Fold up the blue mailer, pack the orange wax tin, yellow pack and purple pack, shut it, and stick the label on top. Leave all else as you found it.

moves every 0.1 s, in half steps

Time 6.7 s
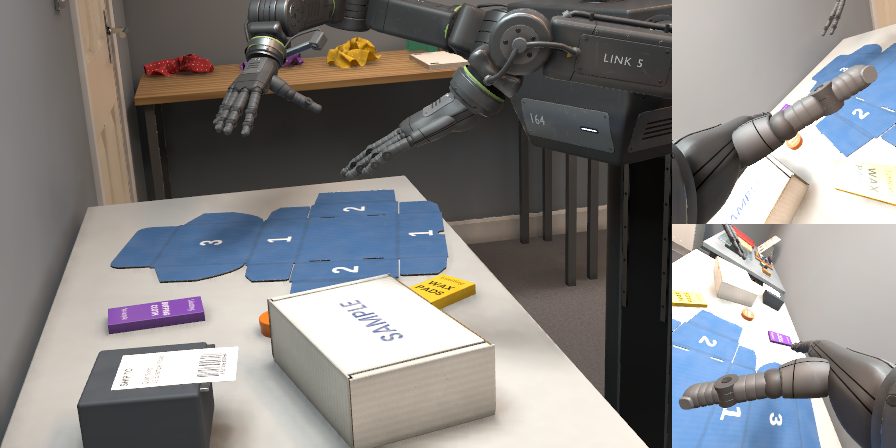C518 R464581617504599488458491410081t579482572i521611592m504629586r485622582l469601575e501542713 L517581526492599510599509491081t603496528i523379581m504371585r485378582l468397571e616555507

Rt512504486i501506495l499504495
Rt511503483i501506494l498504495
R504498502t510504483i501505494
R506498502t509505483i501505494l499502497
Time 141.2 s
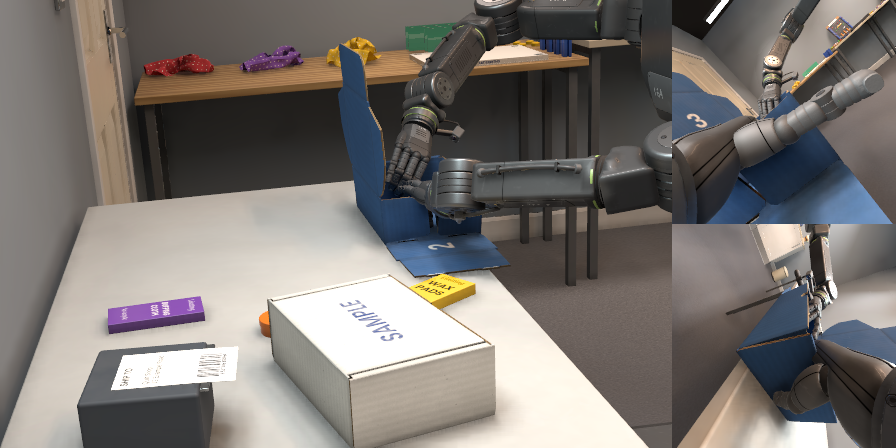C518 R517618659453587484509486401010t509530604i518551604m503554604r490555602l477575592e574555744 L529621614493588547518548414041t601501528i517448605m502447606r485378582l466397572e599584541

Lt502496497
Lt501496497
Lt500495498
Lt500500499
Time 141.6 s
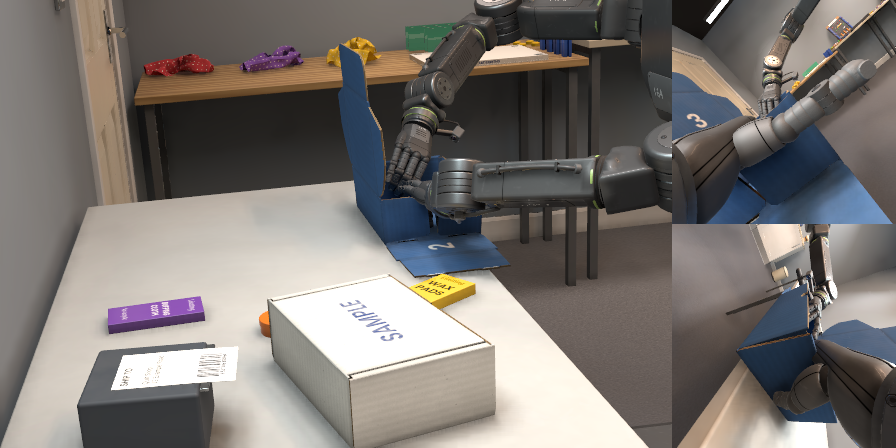C518 R517618659453587484509486401010t509530604i518551604m503554604r490555602l477575592e574555744 L529621614493588547518548414035t603496525i517448605m502447606r485378582l466397572e599584541

Lt500503501
R504524494 Lt500502495
R504526492 Lt499504500
R504530492 Lt499504500
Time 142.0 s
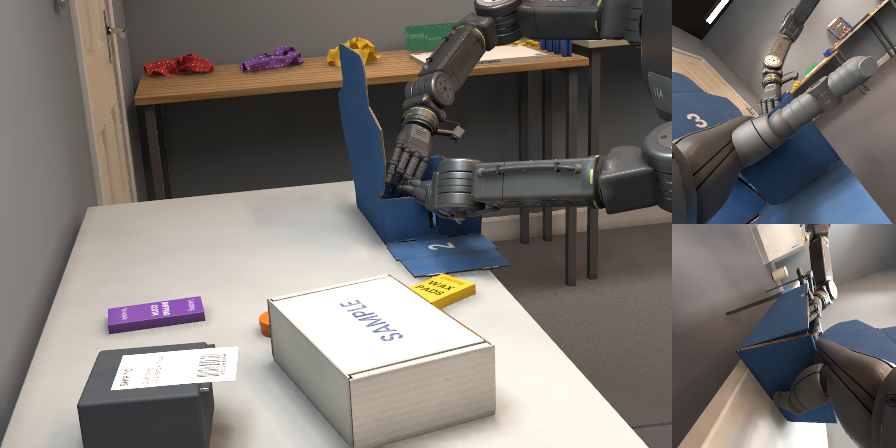C518 R517618659453587484509486401010t508530604i518551604m503554604r490555602l477575592e574555744 L529621614493588547517548414037t603497523i517448605m502447606r485378582l466397572e599584541

Lt499503504
Lt499502505
Lt499501505
R502528494 Lt500498500
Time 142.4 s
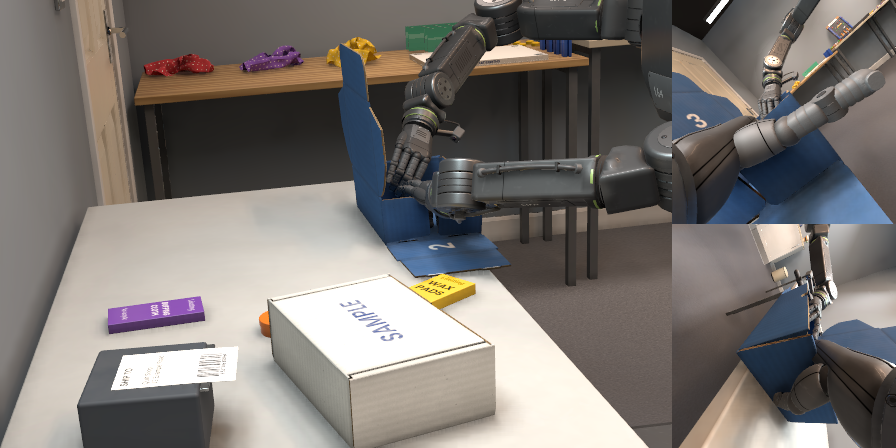C518 R518619659453587483509486401011t508530604i518551604m503554604r490555602l477575592e574555744 L529621614493588547518548414040t601501529i517448605m502448606r485378582l466397572e599584541

Lt501496497
hold
Lt501498496
Lt500499495
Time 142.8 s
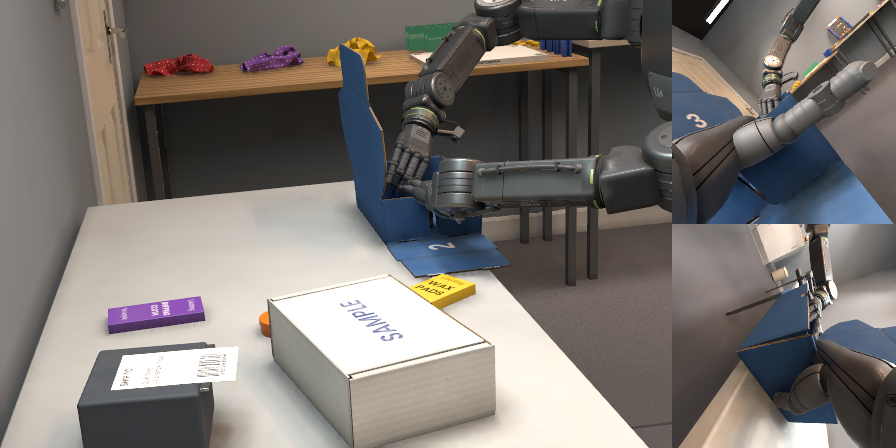C518 R518619658453587483509486401011t508529604i518551604m503554604r490555602l477575592e574556744 L529621614492588547518548414036t603497525i517448605m502448606r485378582l466397572e599584541

hold
Lt500499496
Lt500498496
hold
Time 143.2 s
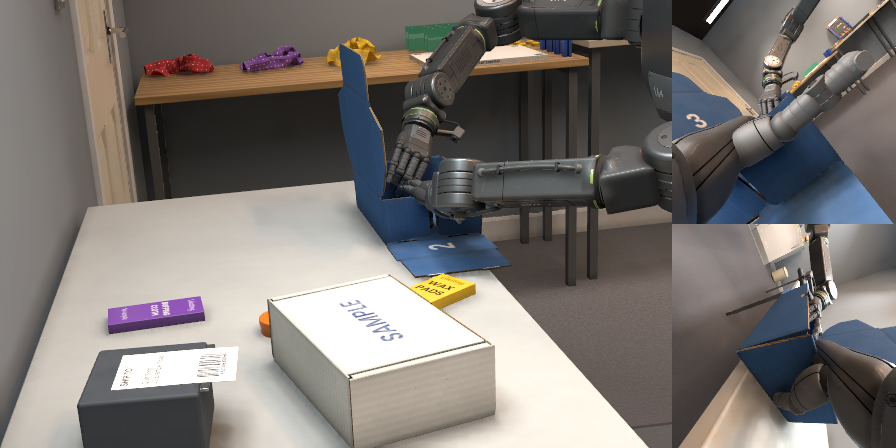C518 R518619658453587483509486401011t508529604i518551604m503554604r490555602l477575592e574556744 L529621614492588547518548414035t603496520i517448605m502448606r485378582l466397572e599584541

Lt500497496
Lt501496497
R502530494 Lt501496497
R502532492 Lt501496498
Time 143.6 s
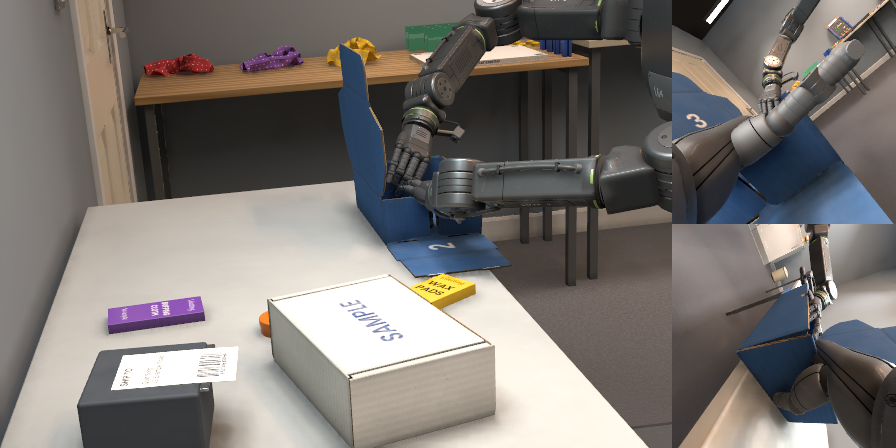C518 R518619658453587483509486401011t508529604i518551604m503554604r490555602l477575592e574556744 L529621614492588547518548414031t603491516i517448605m502448606r485378582l466397572e599584541

R503534490 Lt500501505
Lt499506513
Lt497511520
Lt496510518
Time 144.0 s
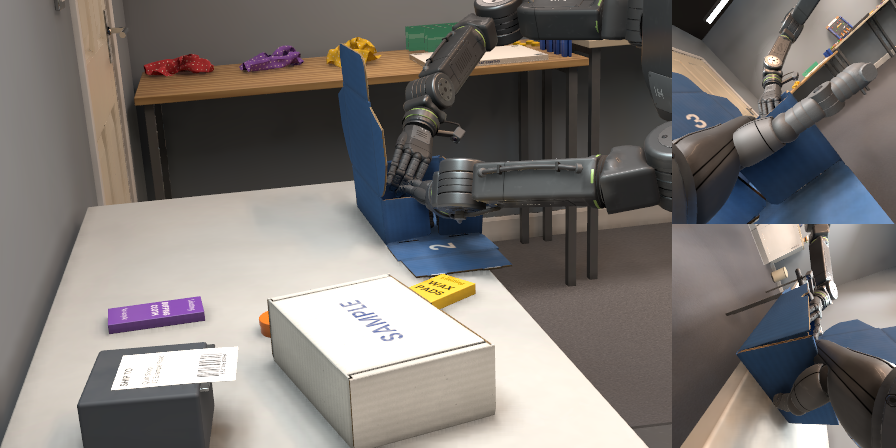C518 R518619658453587483509486401012t507528604i518551604m503554604r490555602l477575592e574556743 L529621614492588547518548414036t603496527i517448605m502449605r485378582l466397572e599584541

Lt498505510
Lt501498496
Lt501498496
Lt501498496
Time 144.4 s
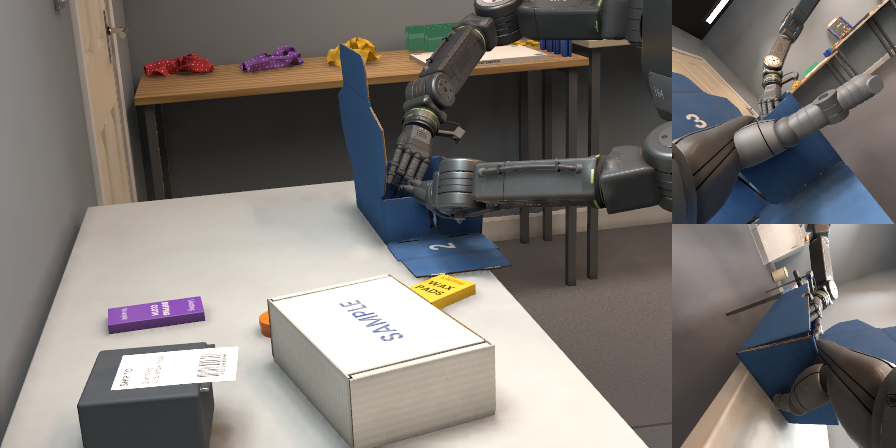C518 R518619658453587484509486401012t507528604i518551604m503554604r490555602l477575592e574555743 L529621614492588547518548414039t602500532i517448605m502449605r485378582l466397572e599584541

Lt500499496
Lt501498496
Lt501498496
Lt501498496
Lt500498496
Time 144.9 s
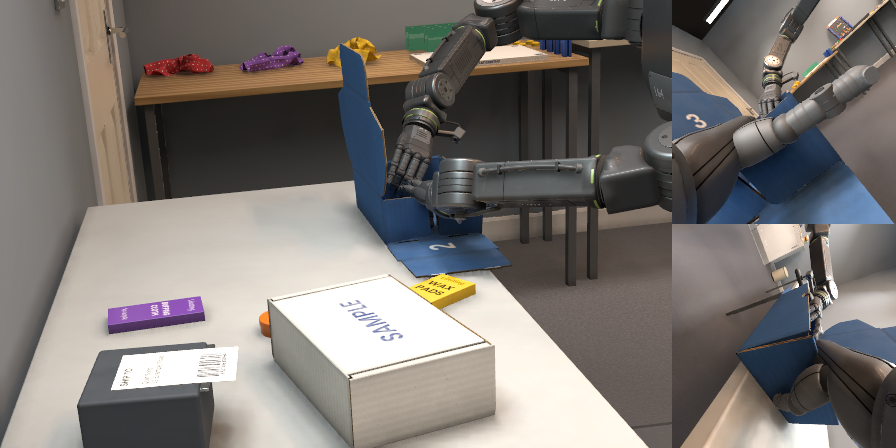C518 R518619658453587484509486401012t507528604i518551604m503554604r490555602l477575592e574555743 L529621614492588547518548414037t603498528i517448605m502449605r485378582l466397572e599584541

Lt500499496
Lt500499496
Lt500498496
Lt501498496
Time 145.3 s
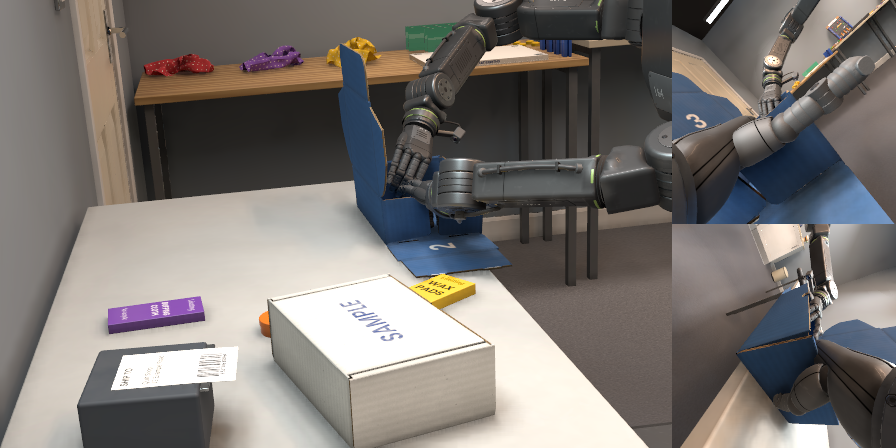C518 R518619658453587484509486401012t507528604i518551604m503554604r490555602l477575592e574555743 L529621614492588547518548414035t603496523i517448605m502449605r485378582l466397572e599584541

Lt501497496
Lt500497496
Lt498503501
Lt497509507
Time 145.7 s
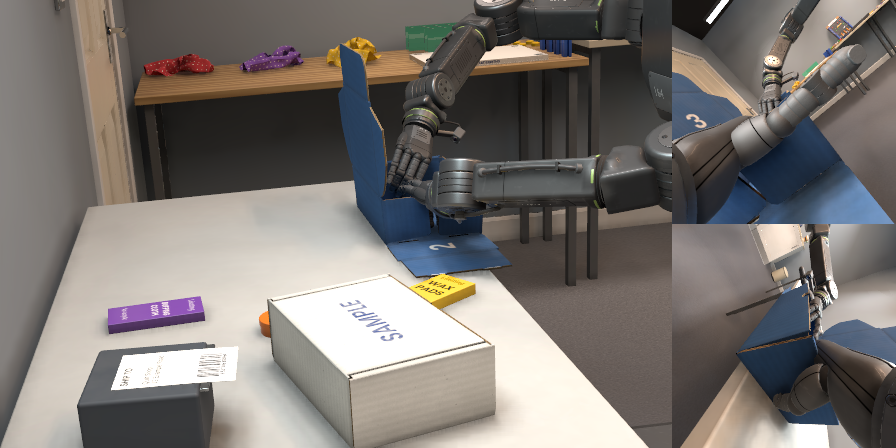C518 R518619658453587484509486401012t507528604i518551604m503554604r490555602l477575592e574555743 L529621614492588547518548414032t603493519i517448605m502449605r485378582l466397572e599584541

Lt498509504
Lt499503493
Lt500502494
Lt500498495
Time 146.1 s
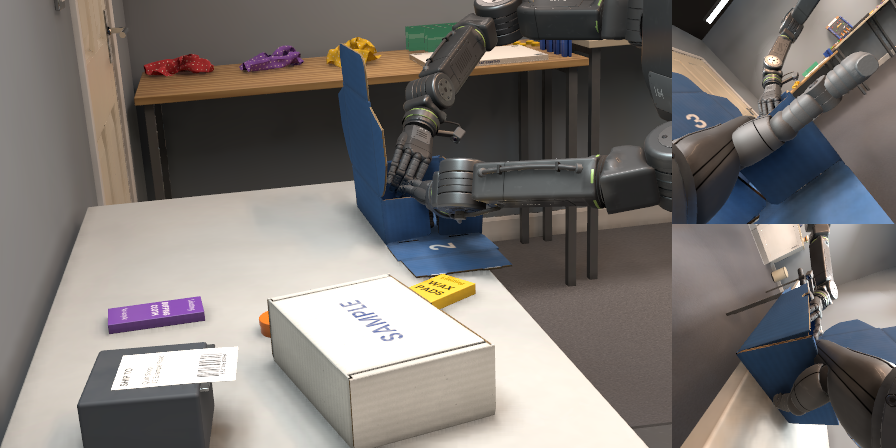C518 R518619658453587484509486401012t507528604i518551604m503554604r490555602l477575592e574555743 L529621614492588547518548414038t602499518i517448605m502449605r485378582l466397572e599584541

Lt501496499
Lt501496507
Lt501496510
Lt500498512
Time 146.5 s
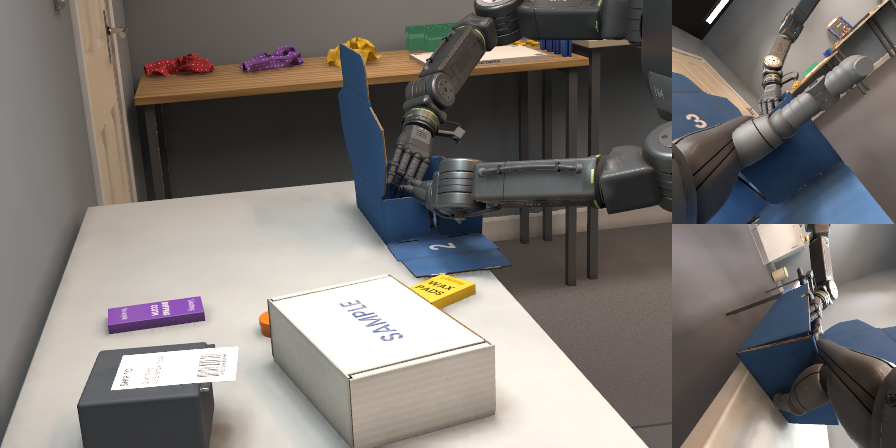C518 R518619658453587484509486401012t507528604i518551604m503554604r490555602l477575592e574555743 L529621614492588547518548414035t603496523i517448605m502449605r485378582l466397572e599584541

Lt500499510
Lt501497503
Lt501495498
Lt500497496
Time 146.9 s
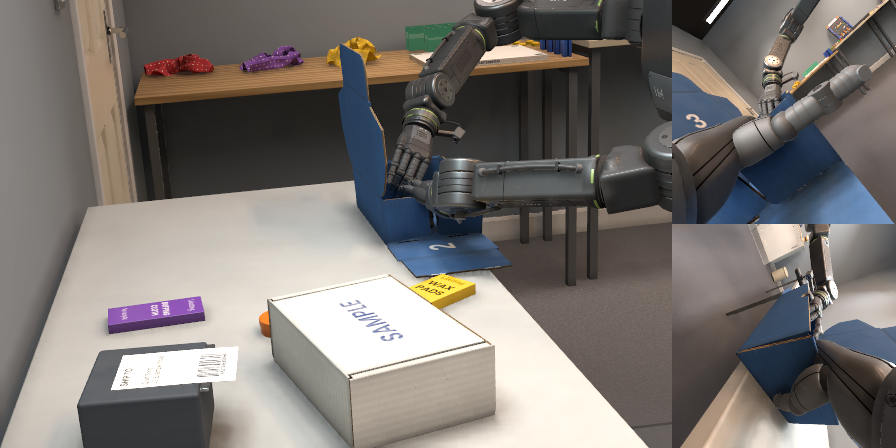C518 R518619658453587484509486401012t507528604i518551604m503554604r490555602l477575592e574555743 L529621614492588547518548414031t604492529i517448605m502449605r485378582l466397572e599584541

Lt500503497
Lt499507498
Lt499507499
R500530496500496502500t506513496i500501500 Lt499506499
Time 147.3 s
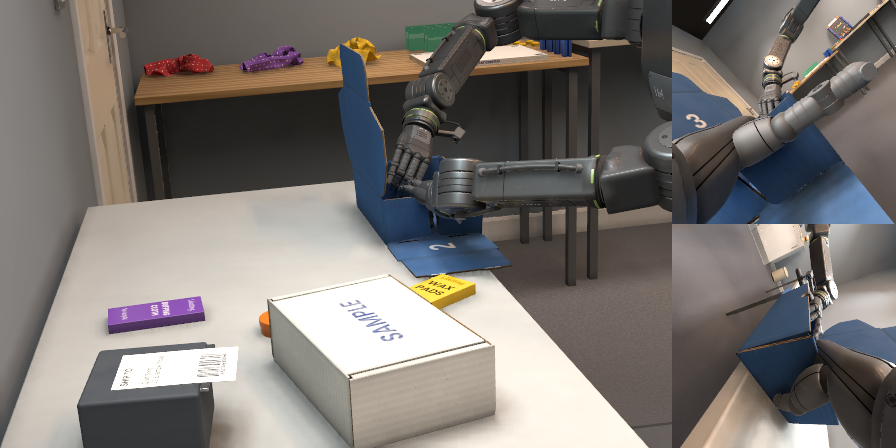C518 R518619658453587484509486401012t507528604i518551604m503554604r490555602l477575592e574555743 L529621614492588547518548414036t603497526i517448605m502449605r485378582l466397572e599584541

R498524496504494494500t506506498i500503500m500502500r500502500l500497501
R496518496507492486500t505496500i500506501m500504501r500504500l500489500
R494512496511490481500t505492500i500507501m500504501l500487500
R492504498511490479500t505493500i500505501r500503500l500491499
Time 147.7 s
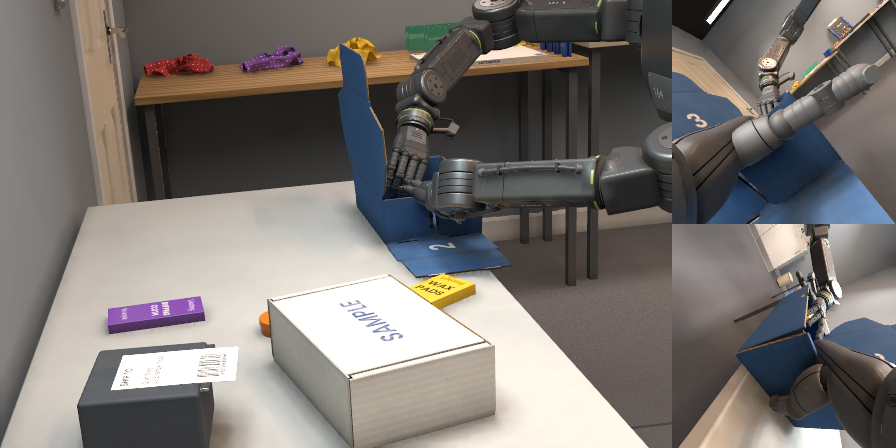C518 R518620657462591486512490401023t511522604i518557605m503558605r490558602l477563592e573557742 L529621614492588547518548414038t603498527i517448605m502447606r485378582l466397572e599584540

R492494500511490477500t504494500l500496499
R494486502509492476500t501498500
R496482502509492476500e479488471
R498484500509494478500t499501500e483488473
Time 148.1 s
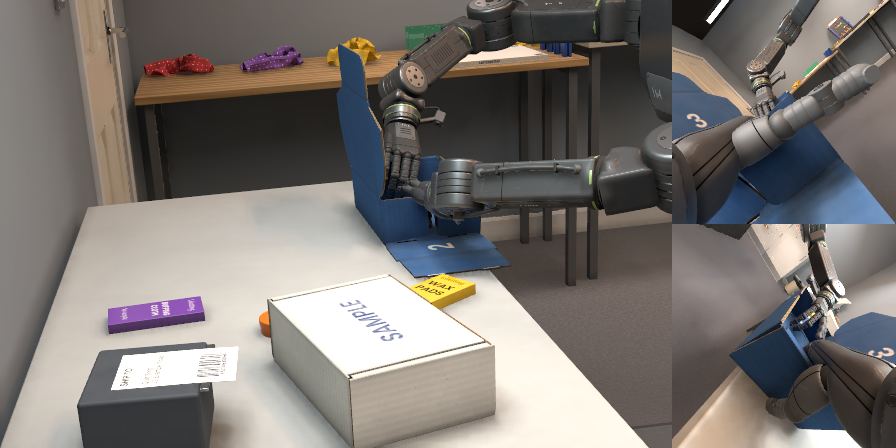C518 R517618658474596489515493401027t513519604i518559605m503558605r490559602l477561592e570557738 L528621614492588547518548414038t603498527i517448605m502447606r485378582l466397572e599584540

R498488500
R500496500
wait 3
R502500500
hold
R504500502
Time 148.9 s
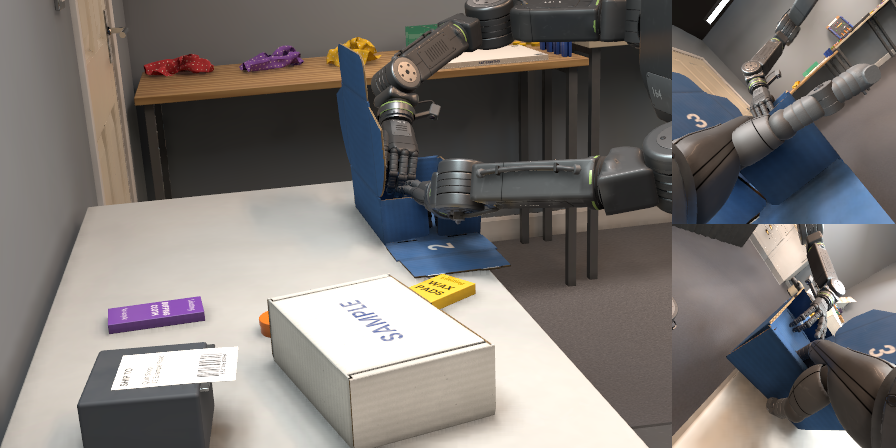C518 R516617658480598492516495401027t513519604i518559605m503558605r490559602l477561592e569556735 L528621614492588547518548414038t603498527i517448605m502447606r485378582l466397572e599584540

hold
hold
hold
R500498502t500502500i500499500m500498500r500499500l500498500
R496498504t500505500i500496500m500495500r500496500l500495500
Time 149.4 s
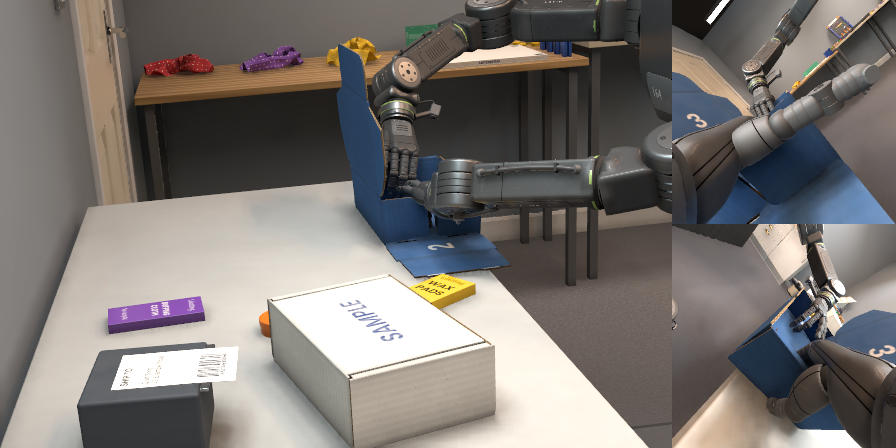C518 R517617658480598492516495401026t513520604i518559605m503558605r490559602l477560592e569556736 L528621614492588547518548414038t603498527i517448605m502447606r485378582l466397572e599584540

R496498506498498502500m500495500l500495500
R496498506t500504500i500496500m500495500r500496500l500495500
Rt500504500i500496500m500495500r500496500l500495500
R500498502500500502500i500496500m500495500r500496500l500495500
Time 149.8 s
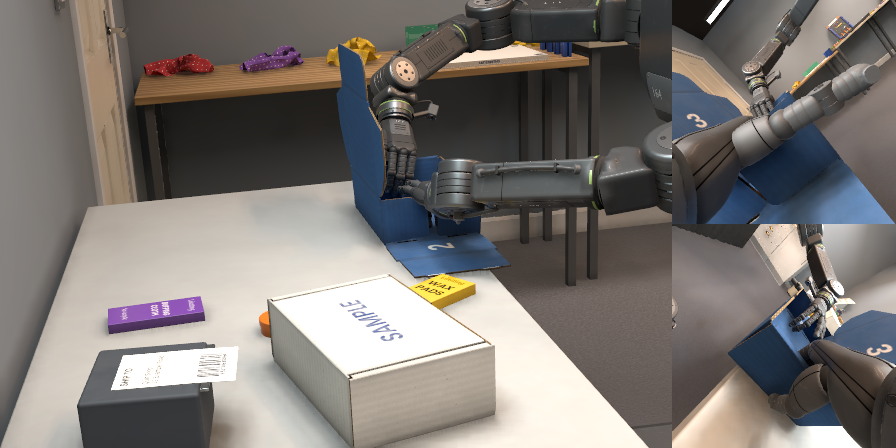C518 R516617659479597491517494402016t513525604i518554605m503552605r490554602l477554592e569557736 L528621614492588547518548414038t603498527i517448605m502447606r485378582l466397572e599584540

Rt500504500i500496500m500495500r500496500l500495500
Rt500504500i500496500m500499499r500496500l500495500
R500496502t500504500i500495500m500500499r500496500
R500492502t500504500i500495500r500496500l501500500
